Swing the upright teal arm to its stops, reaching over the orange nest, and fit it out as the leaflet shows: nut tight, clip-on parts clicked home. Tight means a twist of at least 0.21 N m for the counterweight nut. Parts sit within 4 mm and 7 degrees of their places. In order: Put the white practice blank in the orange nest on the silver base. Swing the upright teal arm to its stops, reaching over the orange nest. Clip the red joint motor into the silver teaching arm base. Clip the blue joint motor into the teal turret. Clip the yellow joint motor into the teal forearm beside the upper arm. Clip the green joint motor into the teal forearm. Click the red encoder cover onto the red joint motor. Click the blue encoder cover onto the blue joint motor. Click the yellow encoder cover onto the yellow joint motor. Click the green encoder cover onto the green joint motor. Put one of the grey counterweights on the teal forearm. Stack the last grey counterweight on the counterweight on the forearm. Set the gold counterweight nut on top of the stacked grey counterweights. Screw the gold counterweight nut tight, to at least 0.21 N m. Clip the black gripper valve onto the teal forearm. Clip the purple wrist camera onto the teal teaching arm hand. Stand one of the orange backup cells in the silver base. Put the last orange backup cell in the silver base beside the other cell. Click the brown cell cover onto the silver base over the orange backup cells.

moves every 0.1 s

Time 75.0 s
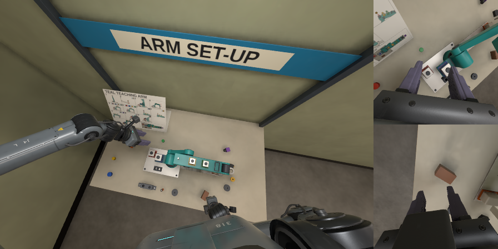C568 R534711211500600500481500598045e610639209 L443670297540591510555484418052e374565242

L455541521498481507500
L455542521499481507500
L455541521500481506500
L456540520500481505500
L456540520501481505500e505527502
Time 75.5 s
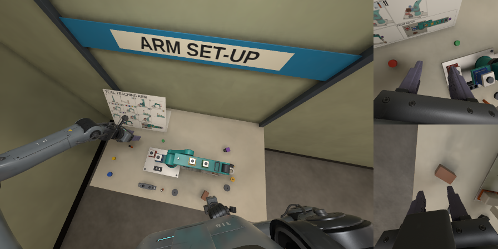C568 R534711211500600500481500598045e610639209 L419693308525595519582490444052e376576244

L456541521502482505500e507529503
L456542520502483505500
L457542520502484504500
L460543519502485503500
L466542516502487503500
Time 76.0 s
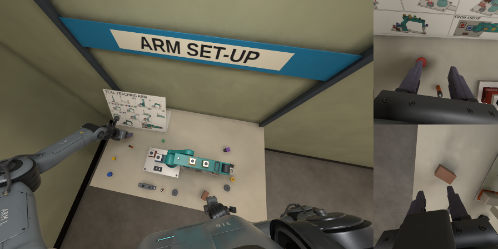C568 R534711211500600500481500598045e610639210 L395717319511596527596497472052e383592248

L474538513503490502500
L484530509502493501500
L493521504501496501500
L499511503501498501500
L500504501
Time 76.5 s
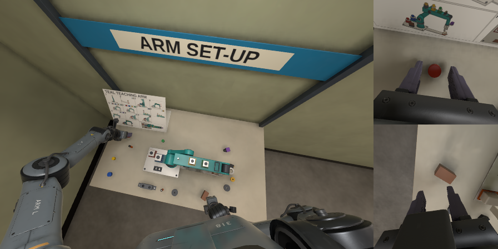C568 R534711211500600500481500598045e610639210 L388729322506595530598500481052e393606251

hold
hold
hold
L500504499
L500508499
L500511499
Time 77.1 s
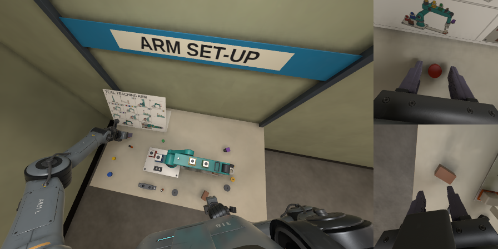C568 R534711211500600500481500598045e610639210 L388731321506595530598500481052e394607251

L500512499501500500500
L500510499
L500506499
L500503501
L500501501
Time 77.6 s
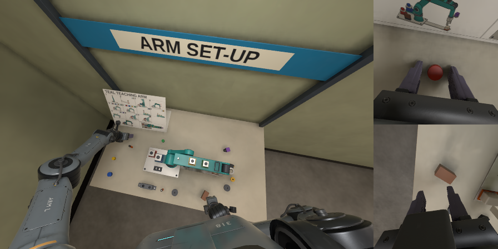C568 R534711211500600500481500598045e610639210 L388735321506595531598500481052e398612251

hold
L499500500500500500465
hold
hold
hold
hold
